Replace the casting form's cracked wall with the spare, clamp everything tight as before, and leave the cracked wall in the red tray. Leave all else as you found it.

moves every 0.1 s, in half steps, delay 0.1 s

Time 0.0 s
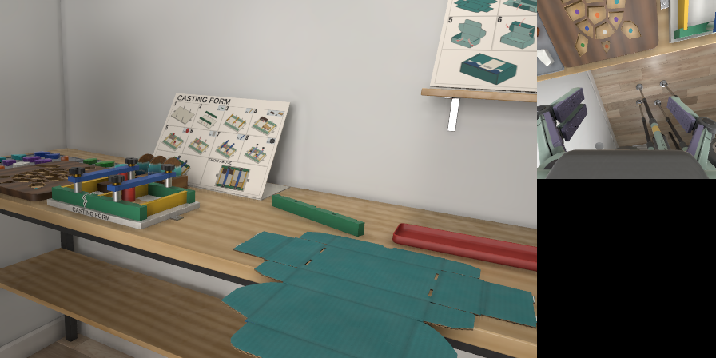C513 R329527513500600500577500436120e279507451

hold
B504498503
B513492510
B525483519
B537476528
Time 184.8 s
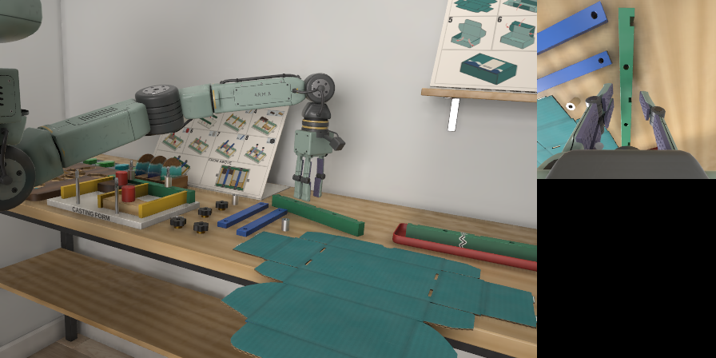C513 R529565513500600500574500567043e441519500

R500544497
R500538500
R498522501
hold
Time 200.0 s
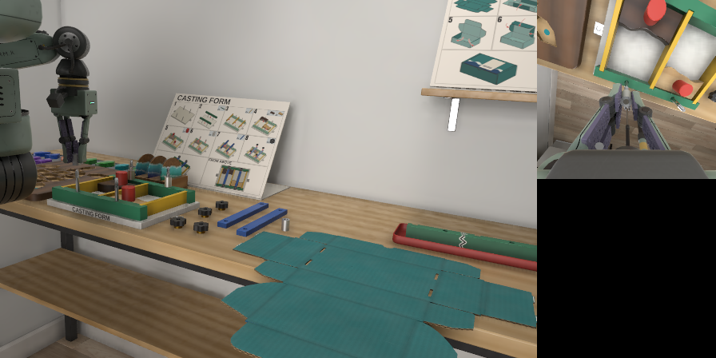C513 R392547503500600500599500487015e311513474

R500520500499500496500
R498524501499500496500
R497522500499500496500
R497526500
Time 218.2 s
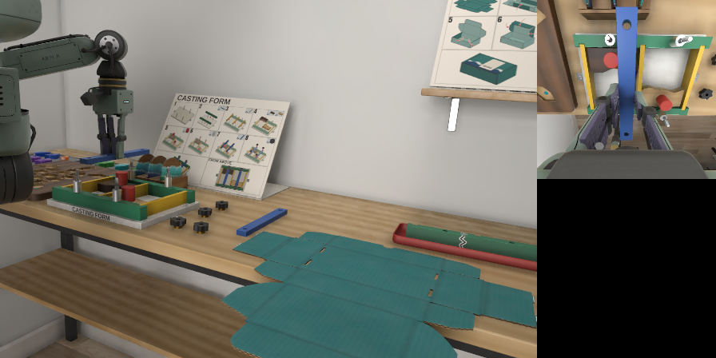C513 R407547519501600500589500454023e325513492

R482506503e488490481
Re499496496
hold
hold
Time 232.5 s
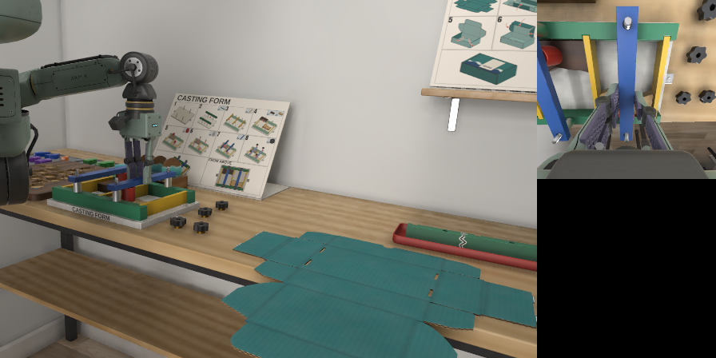C513 R429558505500600500589500454023e341519507

R500502500
hold
R500502500500500500525
hold
hold
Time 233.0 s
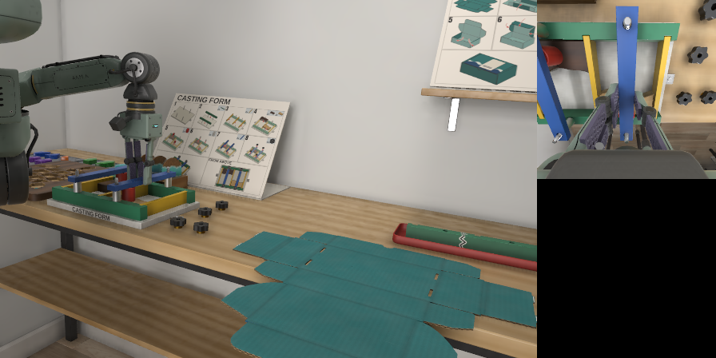C513 R429558505500600499589500454025e341519507

hold
hold
hold
R500498500
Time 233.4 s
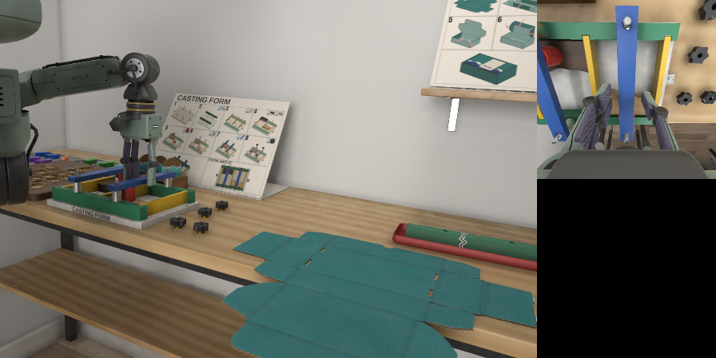C513 R429558505500600499589500454049e341519507

R500482500
R500464500e505476494
R503450498500508500500
R508446491500524500500
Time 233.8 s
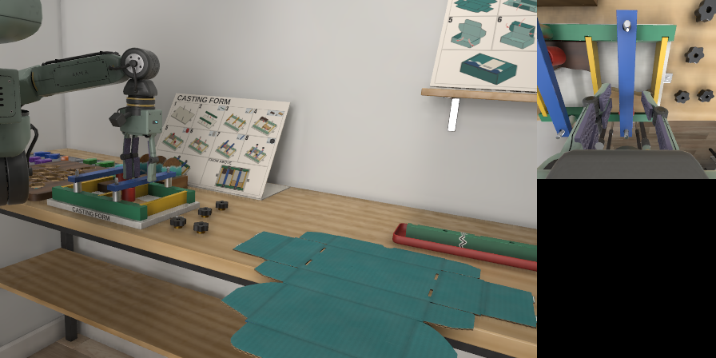C513 R429555505500600499589500454049e341517507

R529458473500554500500e537474509
R550476457501580502500e553472517
R562502446500594500500e571496531
R564526442500596500500e577518539
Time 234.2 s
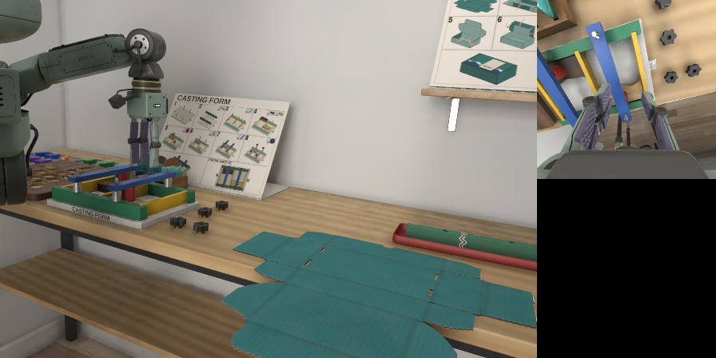C513 R436546499500600500560500420049e353511510

R560548444500598500500e571516531
R555562450500598500500e566526528
R550568454499598498500e563538527
R546566458499596498500e553526520
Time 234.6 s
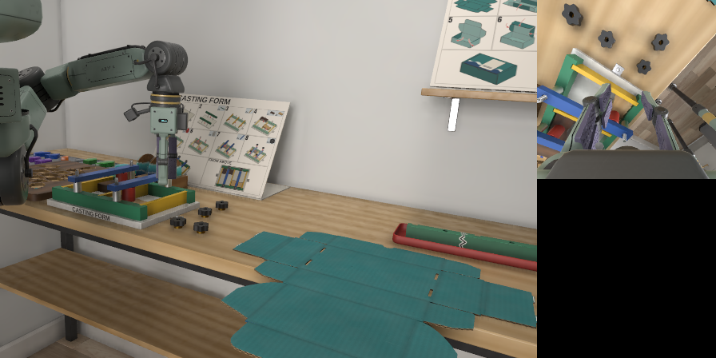C513 R447554489499600501501501400049e365515516

R535554466499586498500e545520513
R523536477499570498500e534526512
R513518490499540498500e519522508
Re507510502
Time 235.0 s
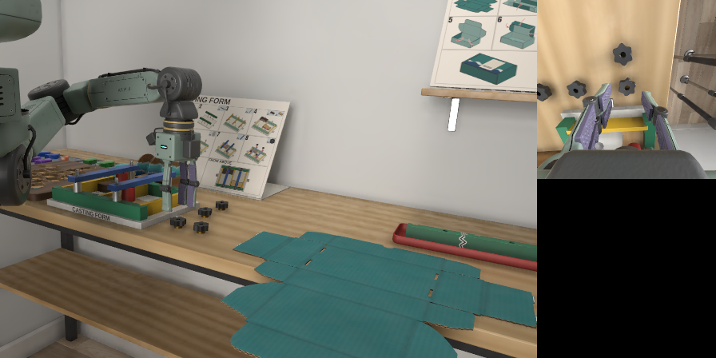C513 R455566481499600500443500418049e375521519

R500500500
hold
R500502500
R500516500
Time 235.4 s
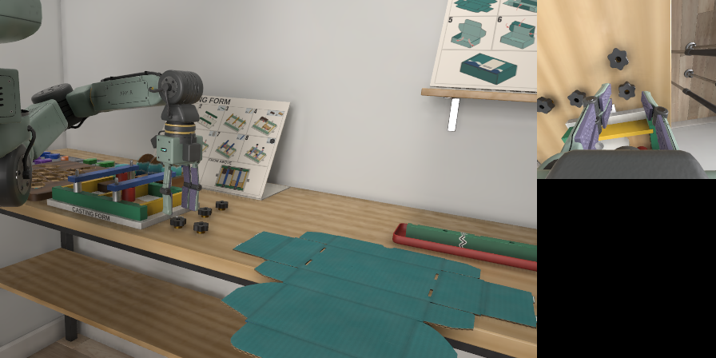C513 R456567481500600500437500422049e376522520

R497530500
R497536500
R500534500
R499522498
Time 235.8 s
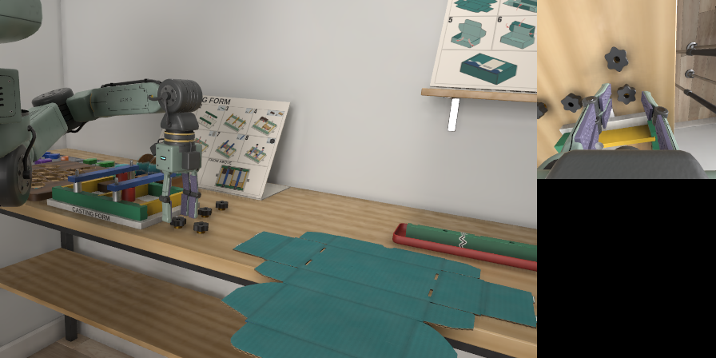C513 R456572481500600500438500422049e375525520

hold
hold
hold
R501500502500500500460
R501500502500500500460
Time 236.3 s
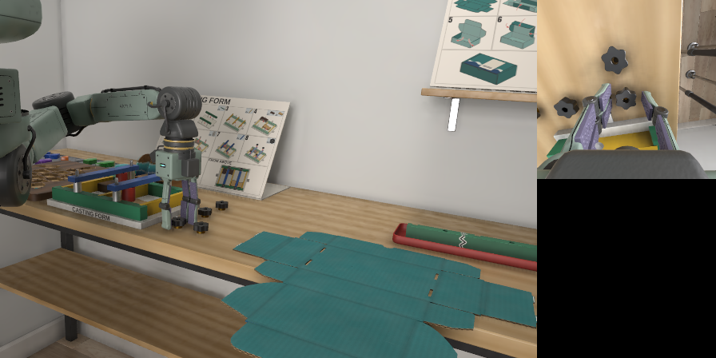C513 R455575481500600500438500422049e375526521

R500500500500500500460
R499500498500500500460
R500500500500500500462
hold
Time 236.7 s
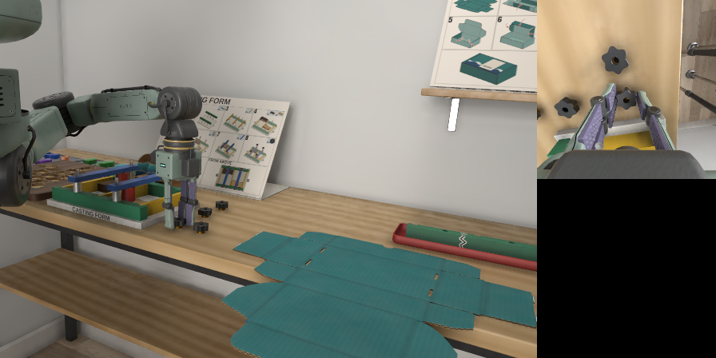C513 R455575481500600500438500422032e375526521

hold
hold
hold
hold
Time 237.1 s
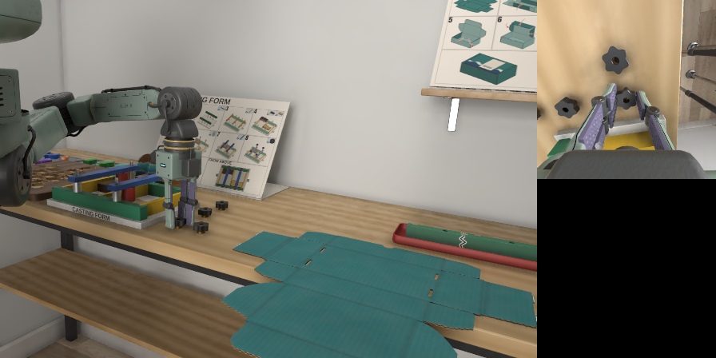C513 R456575481500600500438500422031e375526521

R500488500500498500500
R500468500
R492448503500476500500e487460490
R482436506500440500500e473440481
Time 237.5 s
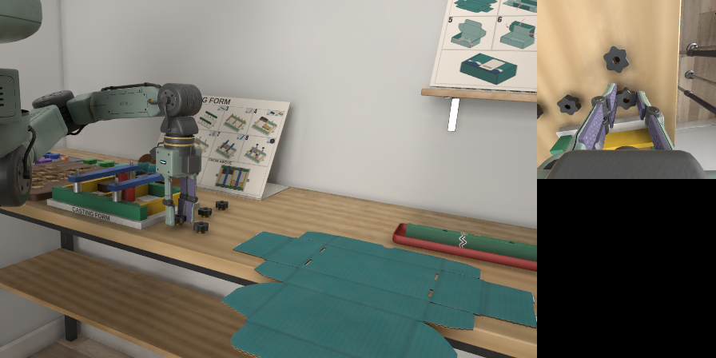C513 R455570481500600500439500420031e374522520

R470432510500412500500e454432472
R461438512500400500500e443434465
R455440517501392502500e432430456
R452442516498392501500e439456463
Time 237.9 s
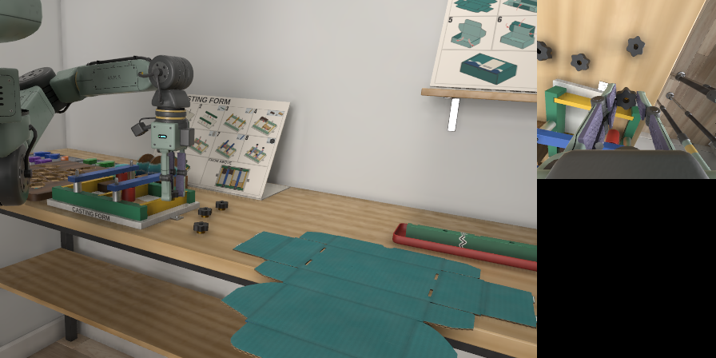C513 R450558483501600500490500400032e366512515

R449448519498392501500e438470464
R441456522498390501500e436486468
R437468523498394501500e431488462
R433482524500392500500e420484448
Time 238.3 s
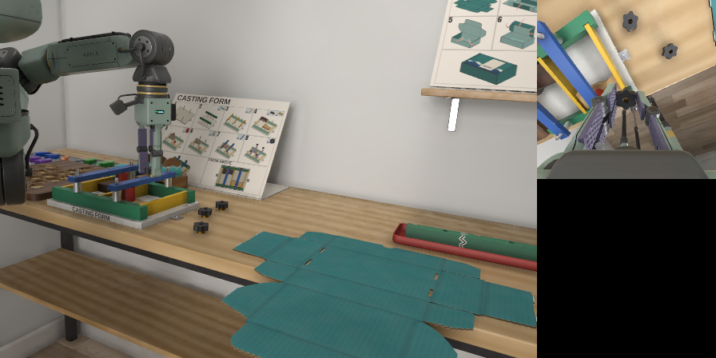C513 R437546487500600500571499430031e348504505

R428492525501392502500e422498451
R427498526500392503500e423498445
R428500527498394501500e427496440
R429500526498392501500e431500439
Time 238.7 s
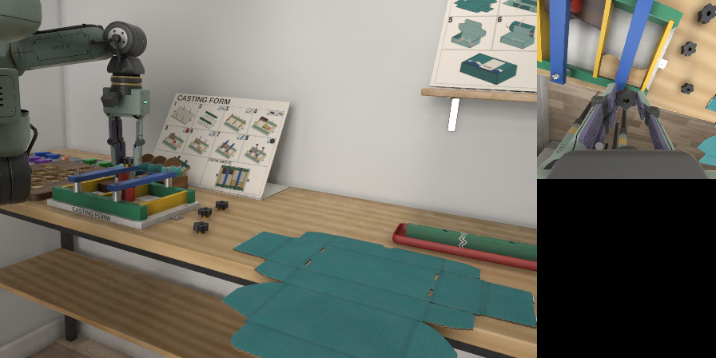C513 R422544493500600500600500503031e331503492

R428500525500394500500e440518450
R428500525501394502500e443518448
R428504527501392502500e446506436
R429508526498394501500e452502434
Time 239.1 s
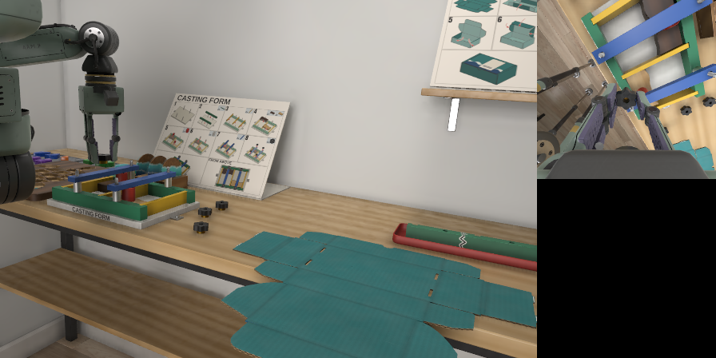C513 R406544498501600500569499572031e318506480

R434512522498398501500e457504437
R446514518500410500500e469502446
R462514513501436502500e481496459
R483506508501472502500
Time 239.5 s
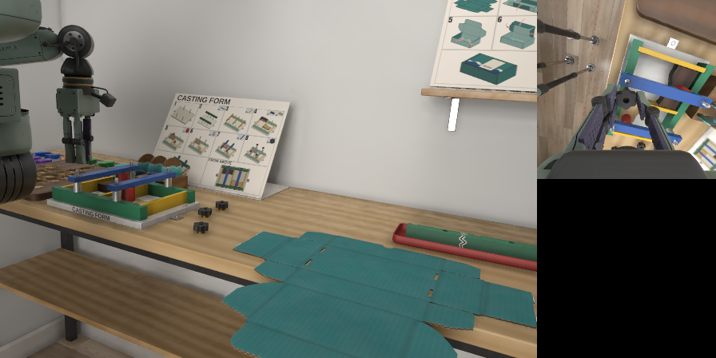C513 R394547502501600500512500599031e312506470

hold
R500500500500500500500
hold
R502506499
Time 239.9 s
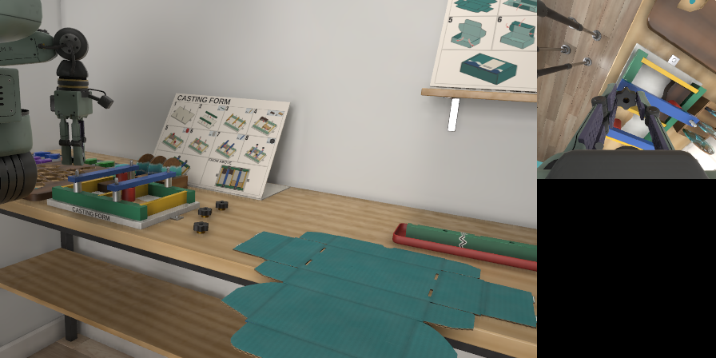C513 R392548503500600500499500600031e311506468

R502516499
R500524500
R500526500
R500520500500510500500
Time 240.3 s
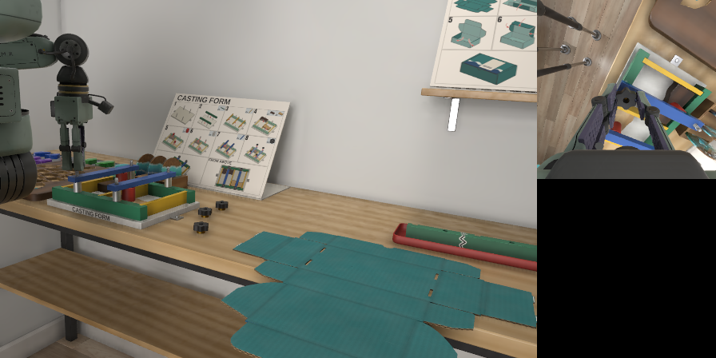C513 R392551503500600500499500600031e311507468

R500508500500528500500
R500502500500558500500
R500502500500590500500e499530521
R500502500499612498500e500528520
